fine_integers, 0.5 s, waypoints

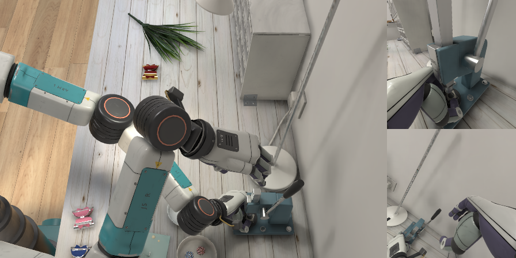R 657 -79 406, 21 0 -98, 98 0 21, 50, tips 15 15 122, 21 80 123, 4 80 123, -13 81 119, -28 82 106. L 734 -31 21, 53 -21 -82, -38 -93 0, 6, tips 19 -28 105, 18 -65 104, 7 -34 78, -7 -29 70, -18 -31 63. Camera 545 -447 1091, 3 55 -83, 100 -1 3
65686,-7898,40640,21101,21161,2210,5001,1507,1490,12201,2091,7988,12306,415,7992,12261,-1283,8097,11948,-2804,8245,10618,73366,-3109,2131,28400,-5577,8950,647,1852,-2798,10455,1792,-6518,10449,669,-3373,7789,-736,-2949,6978,-1782,-3063,6251

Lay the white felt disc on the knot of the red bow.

65566,-7873,40612,21099,21157,2218,5003,1503,1554,12175,2093,8004,12307,419,7995,12257,-1286,8078,11947,-2751,8199,10617,71726,-2399,2443,28645,-5527,8510,620,1757,-2967,10445,1752,-6726,10643,669,-3473,8289,-836,-2949,7278,-1782,-3063,6652
